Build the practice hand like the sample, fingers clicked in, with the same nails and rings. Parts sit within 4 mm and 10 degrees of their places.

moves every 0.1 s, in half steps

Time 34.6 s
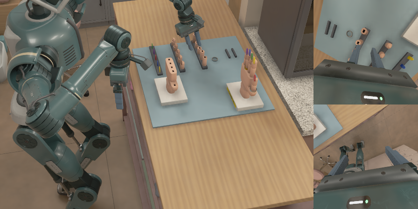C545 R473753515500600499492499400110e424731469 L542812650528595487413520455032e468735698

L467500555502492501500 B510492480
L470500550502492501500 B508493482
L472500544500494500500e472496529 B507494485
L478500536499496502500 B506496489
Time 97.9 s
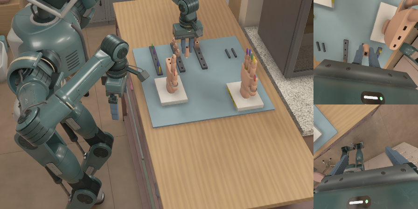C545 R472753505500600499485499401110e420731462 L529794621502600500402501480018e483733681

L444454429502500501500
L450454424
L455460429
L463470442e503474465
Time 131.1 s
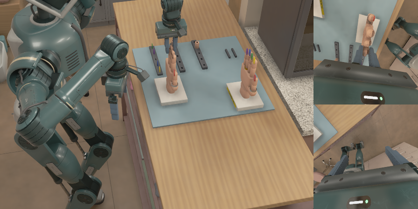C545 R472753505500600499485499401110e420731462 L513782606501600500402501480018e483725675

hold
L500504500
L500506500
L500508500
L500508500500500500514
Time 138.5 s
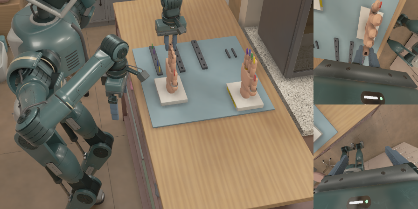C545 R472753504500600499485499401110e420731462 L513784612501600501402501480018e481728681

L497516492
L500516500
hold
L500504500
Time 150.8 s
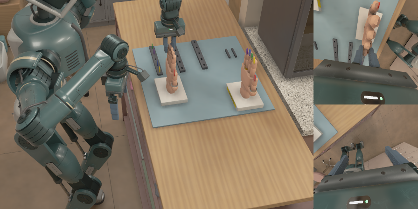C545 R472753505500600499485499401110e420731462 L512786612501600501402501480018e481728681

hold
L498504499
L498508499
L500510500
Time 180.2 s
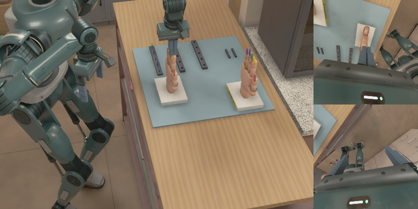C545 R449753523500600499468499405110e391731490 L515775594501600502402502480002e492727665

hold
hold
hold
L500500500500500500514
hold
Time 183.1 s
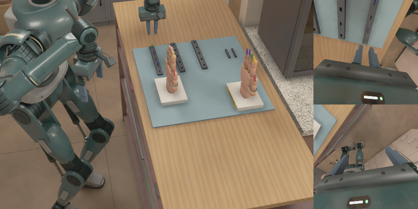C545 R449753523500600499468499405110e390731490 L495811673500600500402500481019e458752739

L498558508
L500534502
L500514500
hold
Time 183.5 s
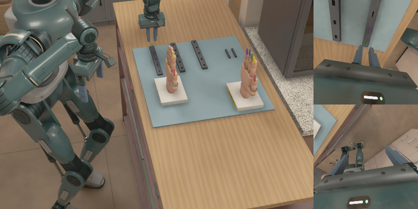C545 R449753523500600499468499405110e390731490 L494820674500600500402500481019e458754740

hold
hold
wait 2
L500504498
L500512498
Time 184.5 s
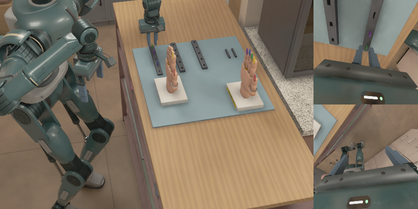C545 R449753523500600499468499405110e390731490 L495826674501600500402501481019e460754739

L500506500
hold
hold
L500500500500500500482
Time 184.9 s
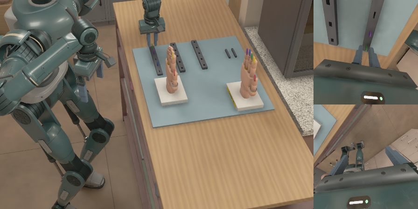C545 R449753523500600499468499405110e390731490 L495826674501600500402501481019e460754739

hold
hold
hold
L500498500
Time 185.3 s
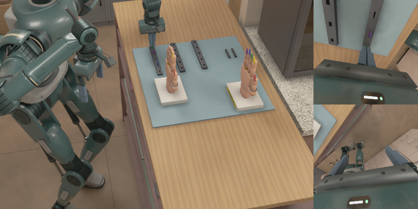C545 R449753523500600499468499405110e390731490 L495826674501600500402501481002e460754739

L500494500
L500484498
L501464496
L502444490
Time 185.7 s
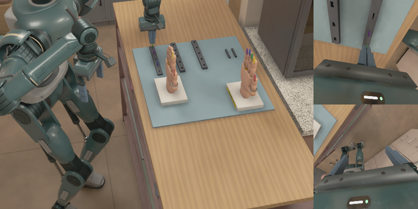C545 R449753523500600499468499405110e390731490 L495821673501600500402501481002e460754739

L506428473e517474487
L512418453
L517416436
L519420426498500502500
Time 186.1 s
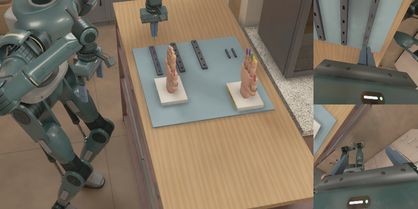C545 R449753523500600499468499405110e391731490 L497803662501600500402501481002e467747733

L521426419
L520430414
L520432412e553448423
L522434413
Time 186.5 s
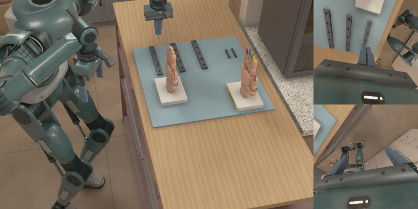C545 R449753523500600499468499405110e391731490 L502788644501600500402501481002e479737719

L523436411
L525440409500498498500
L525444407
L523446407e522462404
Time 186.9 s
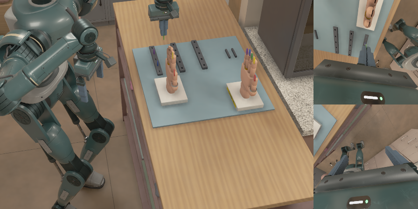C545 R449753523500600499468499405110e391731490 L507775624501600501402501479002e487728699

L524448405e516466401
L524452405e510472400
L522464413e505482407
L519474426e500488420
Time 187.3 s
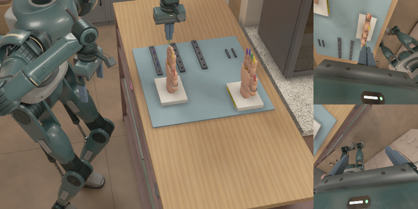C545 R449754523500600499468499405110e391731490 L512766605501600501402502479002e490722678

L514496454
L506514479
L503522495
L500518498
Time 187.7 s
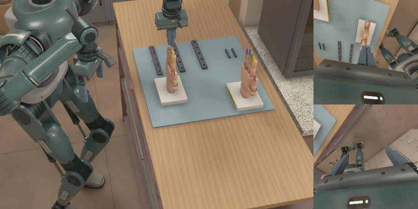C545 R449753523500600499468499405110e391731490 L513768600502600501402502479002e490723671

hold
hold
hold
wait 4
L500506502500502502500
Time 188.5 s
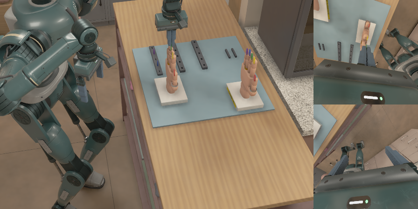C545 R449753523500600499468499405110e391731490 L513769600502600501402502480002e490723671

L500512502502502502500
L502518502
L504524501
L502524500
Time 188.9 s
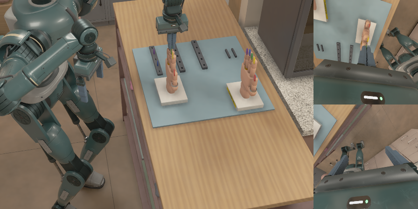C545 R449753523500600499468499405110e391731490 L514773600501600501402501480002e491725671

L500522500
L500516500
L500510500
L500504500
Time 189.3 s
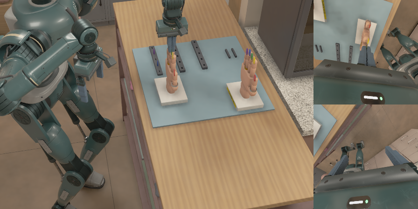C545 R449753523500600499468499405110e391731490 L513776600501600501402501480002e492727672

L500502500
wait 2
L500502500500500500514
hold
L500500500
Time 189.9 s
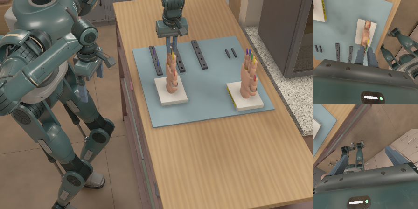C545 R449753523500600499468499405110e391731490 L513776600501600501402501480015e492727672

hold
L500496500
L500492500
L500484500
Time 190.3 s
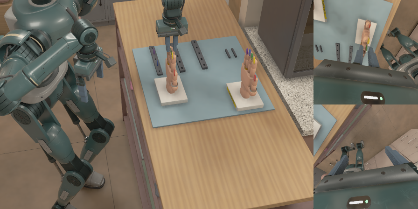C545 R449753523500600499468499405110e391731490 L513775600501600501402501480016e492727672

L499472504
L494474521e494484519
L486490546e494488548
L480510569500500500503e495502573
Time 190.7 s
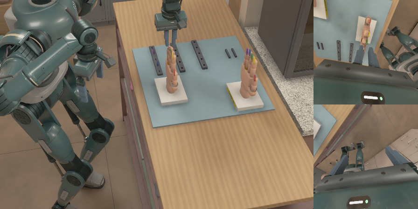C545 R449753523500600499468499405110e390731490 L512771605501600501402501480016e491724677

L477530583e492514588
L476546587e489522592
L476556585e486526589
L475564581
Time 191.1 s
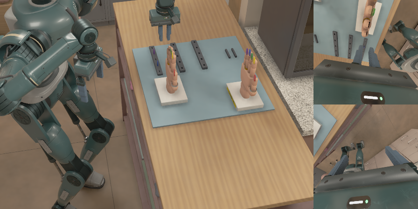C545 R449753523500600499468499405110e391731490 L507780623501600501402501480019e489728696

L476572575
L480578567
L484584560
L486590548500500502500
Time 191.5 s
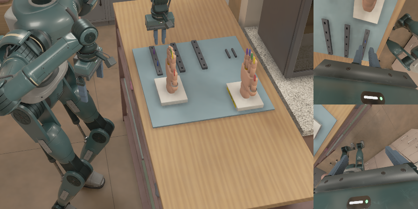C545 R449753523500600499468499405110e391731490 L502797638501600501402501481019e485738711

L489596534e489536532
L494590521500500500500
L498574510
L500552502
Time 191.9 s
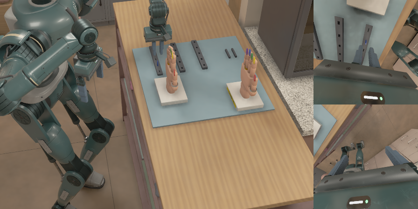C545 R449753523500600499468499405110e391731490 L501816643500600500402500481019e484745715

L500530500
L500514500
hold
hold
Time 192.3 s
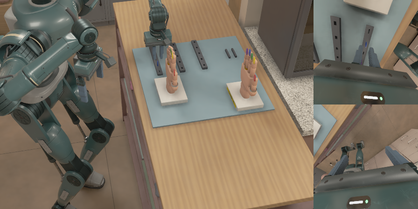C545 R449753523500600499468499405110e391731490 L501820643500600500402500481019e484747715

hold
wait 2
L500504500
L500510500
L498522500
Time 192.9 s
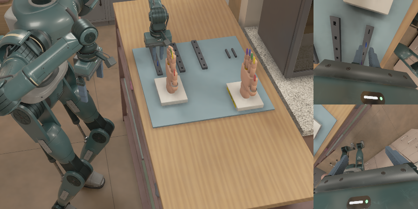C545 R449753523500600499468499405110e391731490 L501821643500600500402500481019e484747714

L498530500500500498500
L498526502
L500516502
hold
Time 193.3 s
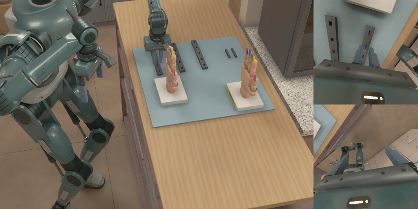C545 R449753523500600499468499405110e391731490 L500826643501600500402501481019e485749714

L500502500
L498500500500500500482
hold
L500500500
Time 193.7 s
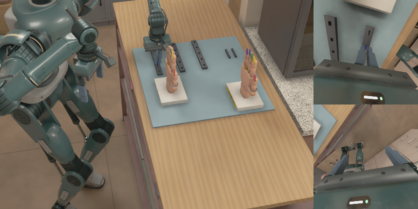C545 R449753523500600499468499405110e391731490 L500826643501600500402501481005e485750714

hold
hold
hold
L500498500
L500494500
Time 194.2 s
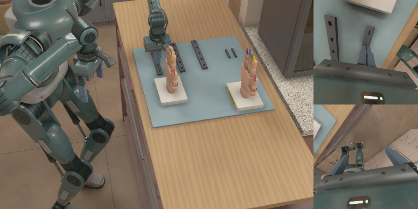C545 R449753523500600499468499405110e391731490 L500826643501600500402501481002e485750714

L500484498
L500460498
L501434496e492468509
L502414492e493460503
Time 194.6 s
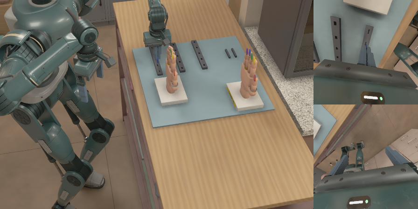C545 R449753523500600499468499405110e391731490 L500818643501600500402501481002e484746715

L503402484e497460495
L508398473500500502500e504462482
L512396464e508458469
L514400454e511450457
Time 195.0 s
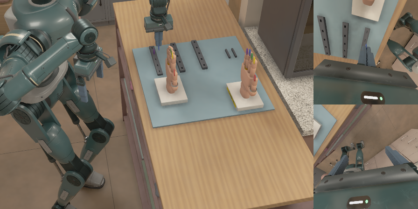C545 R449753523500600499468499405110e391731490 L502796638500600500402501481002e484737711

L515406446
L519412437500500498500
L522420431
L524428425
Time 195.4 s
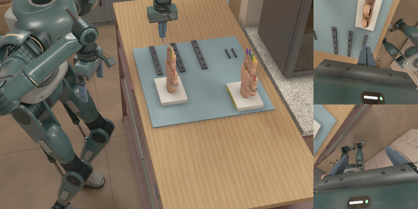C545 R449753523500600499468499405110e391731490 L506777625501600501402501480002e488728698

L524436421
L524450423
L520464433e503480427
L513490458e501490455
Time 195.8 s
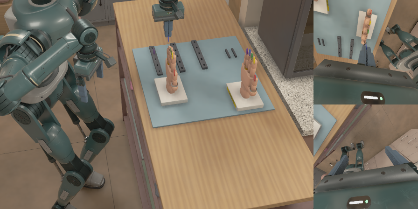C545 R449753523500600499468499405110e391731490 L511765609501600501402502480002e490722680

L506512481e502500482
L503520495
L502518498
hold
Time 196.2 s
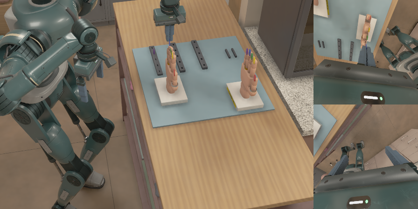C545 R449753523500600499468499405110e391731490 L512768606502600501402502480002e490723677

hold
hold
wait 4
L500506500502500500500
L500512502504500503500
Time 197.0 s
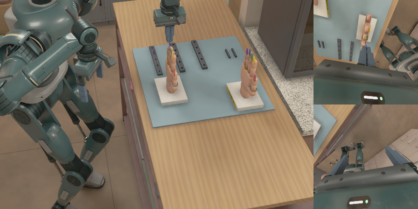C545 R449753523500600499468499405110e391731490 L512769606502600501402502480002e490723677

L502520502
L504524501
L502526500
L500524500
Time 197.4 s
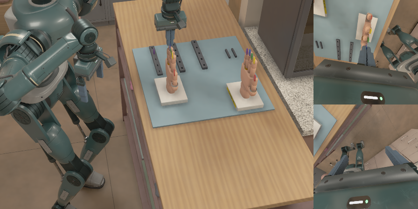C545 R449753523500600499468499405110e391731490 L512774606500600502402501480002e491725677

L500516500
L500510500
hold
hold
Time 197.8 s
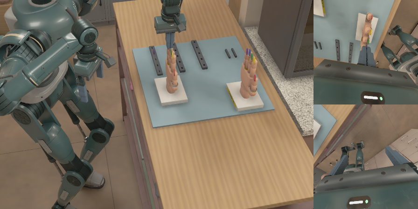C545 R449753523500600499468499405110e391731490 L512776606501600502402501480002e492727678

L500502500502498500500
hold
L500502500500500500500
hold
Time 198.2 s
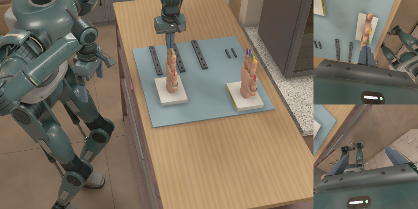C545 R449753523500600499468499405110e391731490 L512776606501600503402501480002e492726677

hold
hold
hold
L500502500500500500514
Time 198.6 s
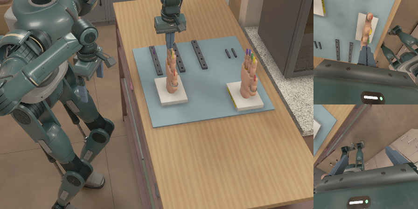C545 R449753523500600499468499405110e391731490 L512776606501600502402501480002e492726677

hold
hold
hold
L500498500
